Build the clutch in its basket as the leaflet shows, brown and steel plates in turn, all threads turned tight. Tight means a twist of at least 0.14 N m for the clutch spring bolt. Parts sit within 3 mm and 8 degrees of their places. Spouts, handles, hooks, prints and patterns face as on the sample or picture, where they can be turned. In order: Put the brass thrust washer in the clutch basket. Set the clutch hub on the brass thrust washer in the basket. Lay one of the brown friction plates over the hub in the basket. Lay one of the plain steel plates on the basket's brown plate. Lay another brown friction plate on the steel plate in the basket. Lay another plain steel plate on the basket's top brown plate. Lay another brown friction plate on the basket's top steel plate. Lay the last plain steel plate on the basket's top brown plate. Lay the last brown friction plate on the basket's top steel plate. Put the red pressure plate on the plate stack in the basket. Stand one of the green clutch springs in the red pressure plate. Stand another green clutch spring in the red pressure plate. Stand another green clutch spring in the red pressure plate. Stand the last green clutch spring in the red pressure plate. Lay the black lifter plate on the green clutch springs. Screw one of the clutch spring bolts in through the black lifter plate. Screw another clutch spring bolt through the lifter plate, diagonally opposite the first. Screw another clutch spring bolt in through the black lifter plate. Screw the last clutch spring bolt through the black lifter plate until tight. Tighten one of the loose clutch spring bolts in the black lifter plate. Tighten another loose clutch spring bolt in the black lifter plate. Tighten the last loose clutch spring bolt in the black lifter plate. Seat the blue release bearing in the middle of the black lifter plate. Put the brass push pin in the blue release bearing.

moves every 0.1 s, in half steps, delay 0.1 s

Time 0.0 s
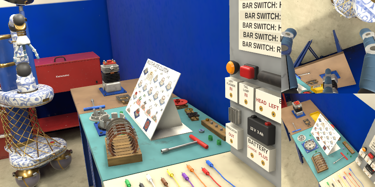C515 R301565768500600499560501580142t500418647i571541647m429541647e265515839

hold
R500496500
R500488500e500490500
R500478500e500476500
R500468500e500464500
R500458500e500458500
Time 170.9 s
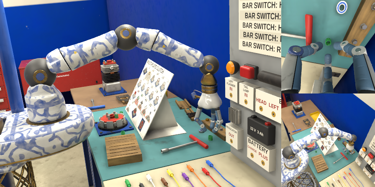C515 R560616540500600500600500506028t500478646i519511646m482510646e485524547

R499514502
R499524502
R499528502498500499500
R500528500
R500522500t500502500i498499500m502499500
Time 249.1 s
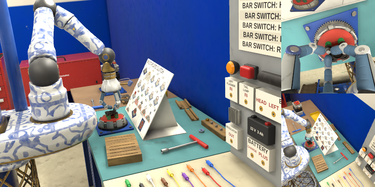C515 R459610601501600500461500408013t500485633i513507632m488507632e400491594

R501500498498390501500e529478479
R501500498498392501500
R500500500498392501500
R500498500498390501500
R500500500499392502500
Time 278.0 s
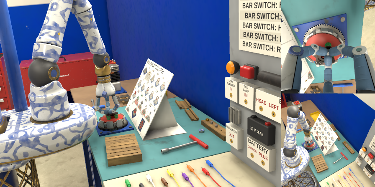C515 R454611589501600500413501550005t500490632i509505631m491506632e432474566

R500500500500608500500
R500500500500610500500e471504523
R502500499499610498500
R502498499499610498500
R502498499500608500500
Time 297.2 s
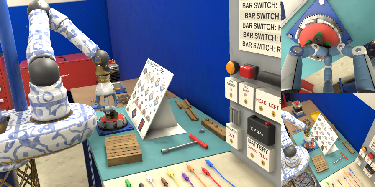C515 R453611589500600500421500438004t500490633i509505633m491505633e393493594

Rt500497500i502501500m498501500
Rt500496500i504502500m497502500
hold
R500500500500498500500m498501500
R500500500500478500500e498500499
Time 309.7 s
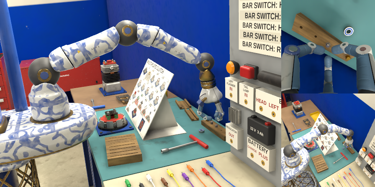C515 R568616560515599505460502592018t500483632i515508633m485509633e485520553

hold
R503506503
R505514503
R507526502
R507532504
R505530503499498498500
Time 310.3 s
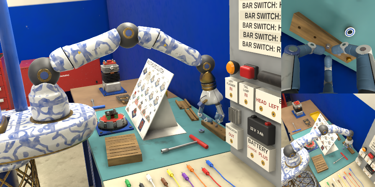C515 R569619560515599505460502592018t500483632i515508633m485509633e486523553

R502524501t500502500i497499500m502499500
R502516499t500502499i497498498m503498498
R502510499t500502500i498499500m502499500
Rt500502499i497498498m503498498
Rt500504498i494497496m505497497
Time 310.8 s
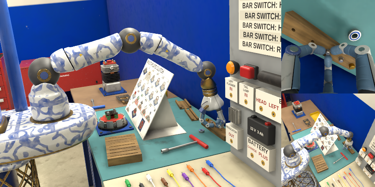C515 R570625561515599504460502591013t500485632i512507632m487507632e488528553

Rt500506497i492495495m508495495
Ri494497496m506497496
Rt500505497i493496495m507496495
Rm507496496
hold
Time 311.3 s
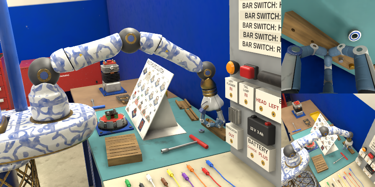C515 R570625561515599504460502591005t500488631i509505630m491505630e488528553

hold
R500496500m507496495
R499490498
R497476497
R491462492
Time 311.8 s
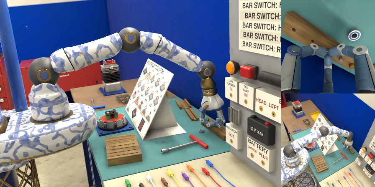C515 R570624561515599504460502591005t500489631i509505630m491505630e487527553

R477456480t500504498i494497497m505497496
R460454464
R442458446
R429464436t500504497i494497495m506497495
R418470435501500502500t500505496i493496494m507496494e459418475
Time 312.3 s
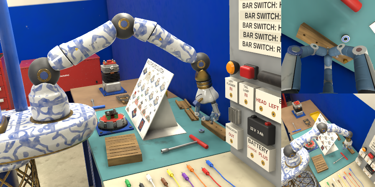C515 R562614553516599505460502592005t500489631i509505631m491505630e482511550

R413470438
R409468446m507496495
R407466455
R401466463
R399466470
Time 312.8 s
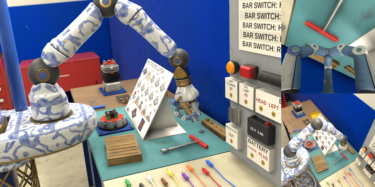C515 R540606539516599505460502592005t500489631i509505631m491505630e470490543

R396466473
R398468478499498502500
R401472490499492504500e429454492
R406478505499482504500e434462495
R411486524499470504500
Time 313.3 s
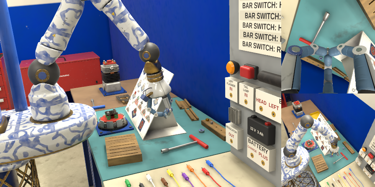C515 R513597532516599505458502591005t500489631i509505631m491505630e451475537

R418492541497460505500
R425502562497448505500
R429508578496438507500
R433512583496432507500t500504497i494497495m506497496
R434512587495432506500t500503498i495497496m505498497
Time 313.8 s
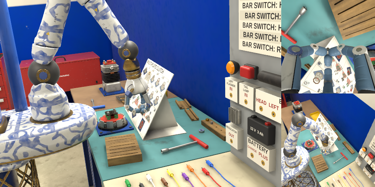C515 R492597545510599508426502567005t500489631i509505631m491505630e438469538

R433512589497430503500t500504497i494497495m506497496
R432512587497432503500t500505497i493496495m507497495
R430512588497432503500
R431512590495432504500
R433512589494432502500i493496494
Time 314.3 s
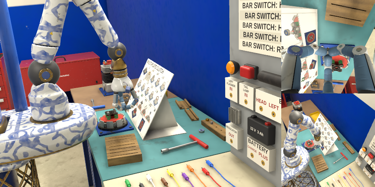C515 R474600567503600506401502512005t500489631i509505631m491505631e435468544

R433512589496432501500e492508548
R433514585496434501500e492510548
R438514579496438501500e493512548
R449516565498448499500e498514542
R459516552499460498500t500503497i494497495m505497496e501512537
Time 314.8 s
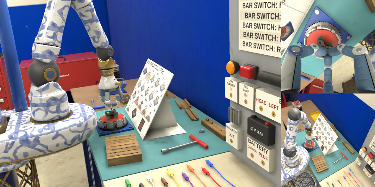C515 R457604589500600501411500454005t500489631i509505631m491505631e433471556

R473514535500474500500t500502498i496498497m504498497e502512527
R484510522500484500500
R492504509500492500500
hold
hold
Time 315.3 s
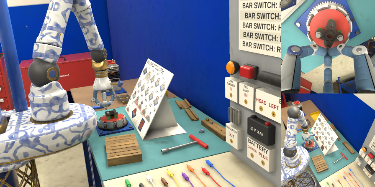C515 R450607598501600500424500434005t500488631i509505630m491505630e433473563

hold
R502502499
R503506497
R505510496502500501500
R505512496
R503510497
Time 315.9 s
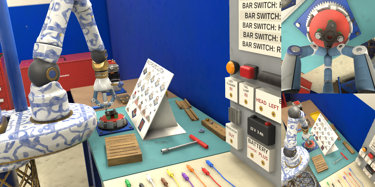C515 R450608598500600500425501434005t500488631i509505630m491505630e434474563

R502508499
R500504500
hold
hold
R500502500
R500504500
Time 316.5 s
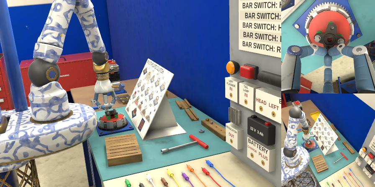C515 R451610597500600501425501434005t500488631i509505630m491505630e435475564

R500504500
R500504500500504500500
R500504500500522500500
R500504500500544500500t500503498i495497496m505498497
R502504499500574500500t500504498i494497496m506497497
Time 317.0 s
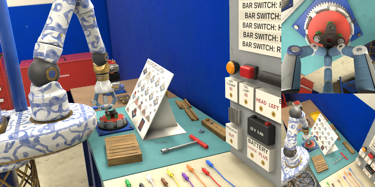C515 R451610597500600501421501439005t500488630i509505630m491505630e435475565

R502504499498598501500t500505498i493496495m507497496
R502504499498608501500
R502504499500610500500
R502504499500612500500m507496495e473502523
R502504499500612500500i493495494
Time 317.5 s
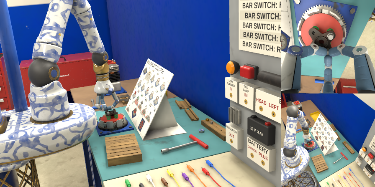C515 R451610598500600501401500516005t500489631i509505630m491506630e430475568

R502504499498612501500
R502504499500610500500
R502504499500610500500
R501504498500610500500
R501504498500610500500e471508521
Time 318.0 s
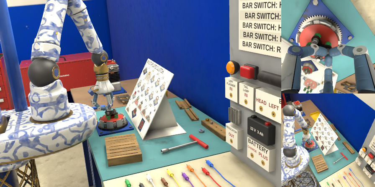C515 R451610598500600501459499591005t500489630i509506630m491506630e424475573

R501504498500610500500
R502504499500610500500
R501504498500612500500
R501502498500612500500
R501502498500610500500e468514524
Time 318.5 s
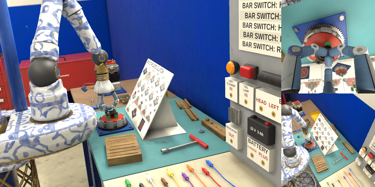C515 R450610598500600501553499585005t500489631i509505630m491506630e416477577

R499502498502610499500
R499502498502610499500
R499502498500610500500
R500502500500610500500e462522526
R500502500502610499500
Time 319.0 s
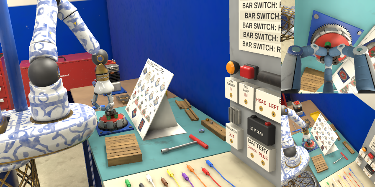C515 R450611598500600501600500503005t500489631i509505630m491506630e408480583

R500502500502612499500
R500502500500612500500
R500502500500610500500e462528526
R500502500500610500500
R500502500502610499500
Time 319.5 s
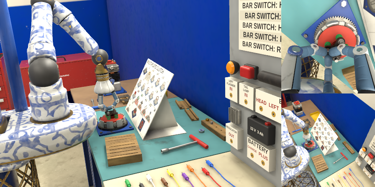C515 R450611598500600501558501419005t500489631i509505630m491506630e399486588

R500502500501610498500e466528520
R500502500500610500500
R501502502500610500500
R501502502502608499500e470532517
R501502502502590499500
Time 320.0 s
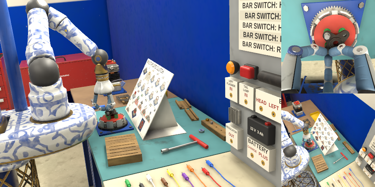C515 R450611598500600501465501406005t500489631i509505630m491506630e392492593

R500502500500564500500t500503498i494497496m505497497
R500500500500536500500t500501500i498499499m502499499
R501498502t500499500i501500500m499500500
Ri501501500m499501500
hold
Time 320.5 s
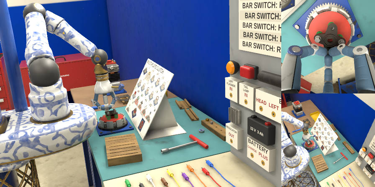C515 R450611598500600501425501434005t500489631i509505631m491506630e388496595

Rt500499500
hold
R499500498500496500500t500498501i501500501m499500501
R499500498500478500500i502501501m498500501
R499500498498456501500i502501502m498500502
R499500498498426501500t500499501i502501501m498501501e515484493
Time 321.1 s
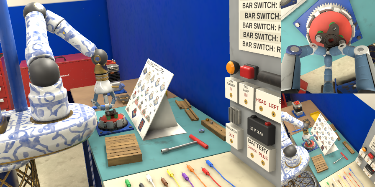C515 R450611598500600501432501427010t500486632i511507631m489507631e388496595

R500500500498404501500t500499501
R500498500500394500500i501500501
R502498499500392500500e528472481
R501500498500390500500
R499500498498390501500
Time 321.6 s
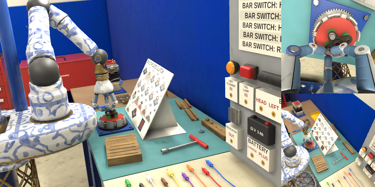C515 R450611598500600501513501401013t500486633i513507633m488508632e394490591

R500500500498390501500e530476481
R500498500500392500500
R500500500500392500500m500500501
R500500500498392501500e532480480
R500500500498392501500
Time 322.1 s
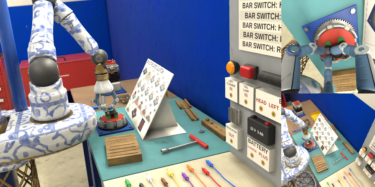C515 R450611598500600501590500456013t500486633i513507633m487508633e403483586

R500498500500392500500
R501498498500390500500e532484480
R501500498498392501500
R498500501498392501500
R500500500499390502500
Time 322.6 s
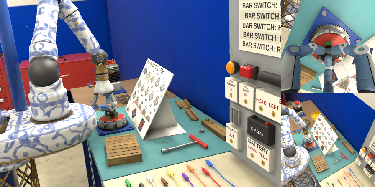C515 R450611598500600500587499549013t500485633i513507633m487508633e411479581

R500498500501390502500
R500500500500392500500e526492482
R500500500500392500500
R500500500500392500500
R502498499500392500500
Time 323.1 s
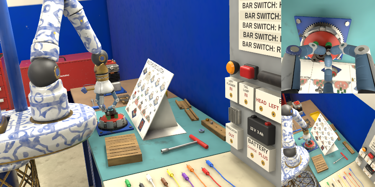C515 R450610598500600501507499600013t500485633i513507633m487508633e419476575

R499500498500390500500
R500500500500392500500e521498487
R500500500500392500500
R498498501500392500500
R500498500500392500500
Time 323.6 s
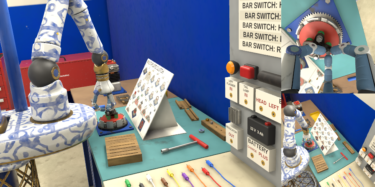C515 R451610597500600501421499561013t500485633i513507633m487508633e426475571

R500500500500392500500
R500500500500392500500
R500500500500392500500e521500487
R500498500500394500500
R500500500500414500500
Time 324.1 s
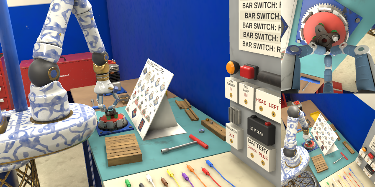C515 R451610597500600501405500468013t500485633i513507633m487508633e432475567

R500500500500436500500t500503500i497499500m503498500
R499500498500466500500t500505500i495498500m505497500
Rt500505500i495497500
R500500500t500499500i495497500m505497500
Rt500501499i499499499m501499499
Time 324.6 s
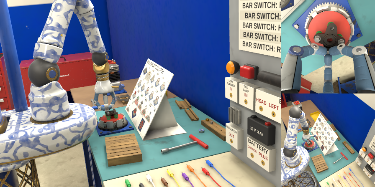C515 R451610597500600500425500434005t500488633i509505634m491506634e435475565

R500502500t500504497i496497496m505497495
Rm505497495
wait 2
R500502500500522500500
R500502500500546500500
R500502500500576500500
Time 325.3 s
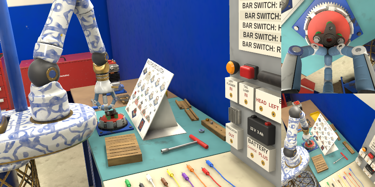C515 R451610597500600500418500442005t500489632i509505632m491505633e435475565

R499502498500598500500
R501502498500610500500
R501502498500612500500
R502502499500610500500
R500502500500612500500e473502521
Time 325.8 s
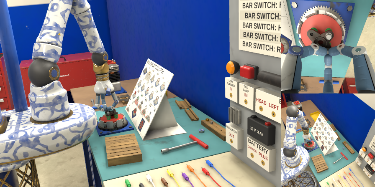C515 R451610597500600501403500526005t500489632i508505632m491506633e430475568

R499502498500612500500
R501502498500612500500
R501502498500612500500
R501502498500610500500
R499502498500610500500e469508522
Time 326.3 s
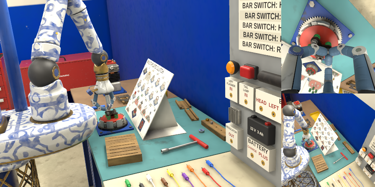C515 R451610598500600501468499595005t500490632i509505632m491506633e424475572

R499502498500612500500i494496496m505495496
R499502498500612500500t500503498m506494495
R501502498500612500500
R501502498500610500500t500504498i493496495m507494495
R499502498500610500500i492495494m507494494e467512522
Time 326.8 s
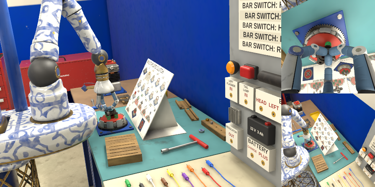C515 R450610598500600500561499579004t500490632i509505632m491506633e417477577

R499502498502612499500
R499502498502612499500t500506497i491494493m509493493
R499502498500610500500i490494492e466516525
R499502498500610500500t500507496i489494491m510492492
R499502498502610499500
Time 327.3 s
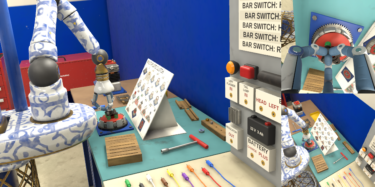C515 R450610598500600500600500494004t500490632i509505632m491506633e408480582

R499502498502612499500e463522524
R499502498500612500500
R500502500499612498500
R500502500500612500500
R500502500502612499500e465528523
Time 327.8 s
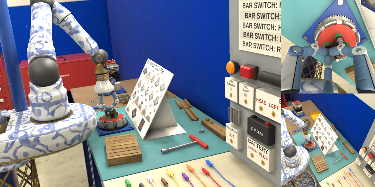C515 R450611598500600501550500414004t500489632i508505632m491505633e399485588

R500502500502612499500
R500502500499610498500
R500502500500612500500e466532520
R500502500502608499500
R500502500502590499500
